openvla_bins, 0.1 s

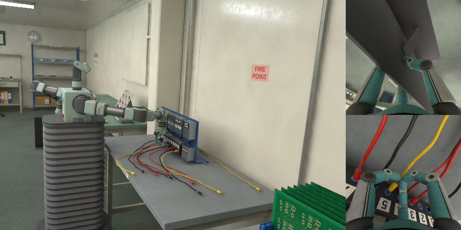R -81 230 2121, -2 98 19, -50 -18 85, 2, tips 0 -15 134, 6 3 134, -5 2 135. L -1046 68 2657, -17 90 39, 40 43 -81, 0, tips 0 7 146, 5 -6 146, -4 -6 145. Base. Camera 650, 6 -98 -18

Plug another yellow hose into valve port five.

129 129 129 128 128 128 0 128 128 128 128 128 128 128 128 128 128 128 128 128 128 128 103 128 128 128 128 128 128 128 128 128 128 128 128
